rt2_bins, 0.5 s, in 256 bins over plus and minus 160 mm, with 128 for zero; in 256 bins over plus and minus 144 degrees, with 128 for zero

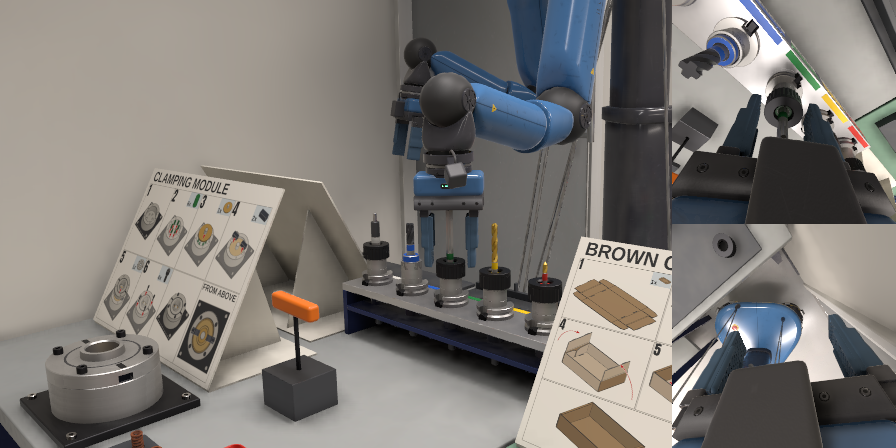R 347 -175 234, 18 3 -98, 20 -98 1, 94. L 371 490 156, 0 0 -100, -96 26 0, 49. Base. Camera 556 1497 427, -2 -98 -21, -100 3 -5

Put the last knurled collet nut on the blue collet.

0 128 128 128 128 128 128 0 120 103 148 129 129 132 121 128 128 128
